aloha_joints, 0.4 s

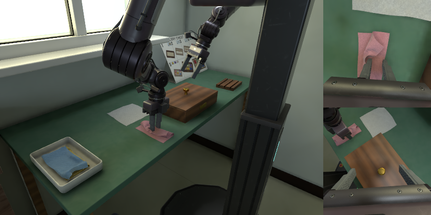R joints 11 80 -69 130 -17 -26 48, 274 -180 184, 27 38 -88, 82 -57 0, 110. L joints 13 25 -65 85 -49 -64 105, 270 79 15, 1 9 -100, -7 -99 -9, 26. Torso joints 890. Base. Camera -196 668 482, 53 -72 -45, -81 -59 0
[0.221, 0.434, -1.132, 1.485, -0.850, -1.120, 1.839, 0.23, 0.194, 1.398, -1.207, 2.267, -0.289, -0.453, 0.841, 1.00, 0.890, 0.000, 0.000, 0.000]

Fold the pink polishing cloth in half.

[0.218, 0.463, -1.130, 1.500, -0.839, -1.083, 1.827, 0.36, 0.195, 1.399, -1.206, 2.267, -0.291, -0.452, 0.843, 1.00, 0.890, 0.000, 0.000, 0.000]
